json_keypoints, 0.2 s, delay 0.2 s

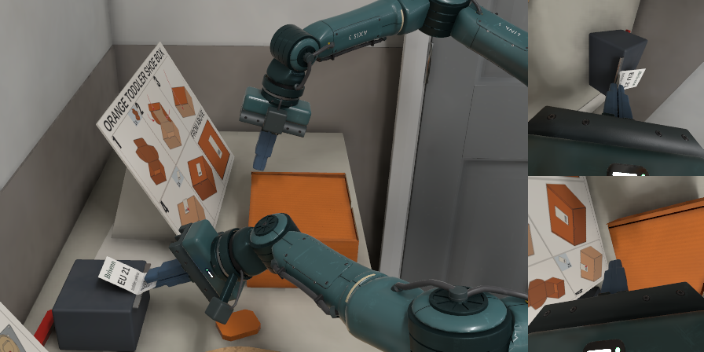R 584 -226 147, 26 4 -97, -96 -8 -26, 0. L 704 38 89, 85 -20 -48, 50 3 87, 0. Base. Camera 476 757 655, 9 -87 -48, -99 -11 0
{"right": {"points": [553.4, -230.0, 262.7, 594.0, -224.9, 149.5, 574.8, -226.6, 144.3]}, "left": {"points": [601.3, 61.5, 146.5, 708.8, 38.3, 97.5, 698.7, 37.7, 79.9]}, "base": [0.0, 0.0, 0.000]}

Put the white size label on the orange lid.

{"right": {"points": [553.5, -229.9, 262.7, 594.1, -224.8, 149.4, 574.8, -226.5, 144.2]}, "left": {"points": [602.8, 61.6, 155.9, 709.8, 38.4, 105.7, 699.6, 37.8, 88.3]}}
